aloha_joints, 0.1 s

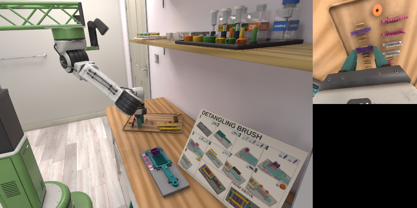R joints 57 66 -126 131 48 -82 114, 655 55 31, 0 1 -100, 48 88 1, 50. Torso joints 536. Base. Camera 412 -997 620, 30 87 -38, 94 -34 -4
[0.996, 1.149, -2.201, 2.287, 0.839, -1.428, 1.985, 0.54, 0.536, 0.000, 0.000, 0.000]

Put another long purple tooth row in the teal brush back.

[0.996, 1.150, -2.205, 2.292, 0.830, -1.433, 1.991, 0.38, 0.536, 0.000, 0.000, 0.000]
